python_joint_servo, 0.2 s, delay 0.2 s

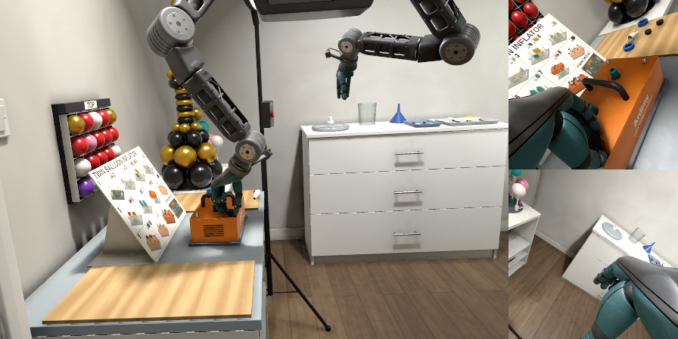R joints 5 43 -47 134 0 -83 61, 370 -139 394, 0 0 -100, 100 -1 0, 96, tips 15 -12 123, 21 106 124, 4 106 125, -13 107 122. L joints -54 26 -44 83 -65 -67 155, -112 266 106, -1 0 -100, -53 -85 1, 30, tips 15 -24 124, 23 -69 125, 7 -69 125, -10 -40 66. Torso joints 645. Base. Camera -1239 100 476, 97 7 -22, 6 -100 -6
right.servo_j([0.087, 0.746, -0.827, 2.337, -0.002, -1.443, 1.057])
right.gripper.move(0.096)
right.move_thumb(0.015, -0.012, 0.123)
right.move_index(0.021, 0.106, 0.124)
right.move_middle(0.004, 0.106, 0.125)
right.move_ring(-0.013, 0.107, 0.122)
left.servo_j([-0.934, 0.457, -0.776, 1.457, -1.138, -1.168, 2.703])
left.gripper.move(0.030)
left.move_thumb(0.015, -0.024, 0.124)
left.move_index(0.023, -0.069, 0.125)
left.move_middle(0.007, -0.069, 0.125)
left.move_ring(-0.010, -0.040, 0.066)
torso.move(0.645)
base.move(0.000, 0.000, 0.000)

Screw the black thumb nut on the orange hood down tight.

right.servo_j([0.087, 0.745, -0.827, 2.336, -0.003, -1.443, 1.058])
left.servo_j([-0.978, 0.253, -0.496, 1.562, -0.725, -1.265, 2.876])
left.gripper.move(0.020)
left.move_thumb(0.015, -0.026, 0.125)
left.move_index(0.023, -0.062, 0.125)
left.move_middle(0.007, -0.060, 0.125)
